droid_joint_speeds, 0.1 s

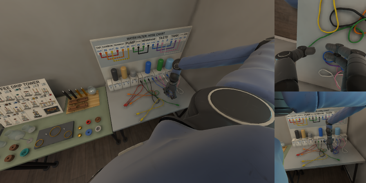R joints 77 89 -110 114 -65 -11 118, 402 -646 100, -10 0 -99, 99 -11 -10, 26, tips 0 -25 158, 15 24 160, -15 24 160. Torso joints 876. Base. Head -34 52. Camera 116 -54 905, 51 -35 -79, -57 -82 0

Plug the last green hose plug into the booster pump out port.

[-0.19, 0.50, -0.06, 0.16, 0.39, -0.10, 0.74, 0.83, 0.000, 0.000, 0.000, 0.000, 0.000, 0.000, 0.000, 0.000, 0.000, -0.001, 0.000, 0.000, 0.00, 0.00, 0.00]
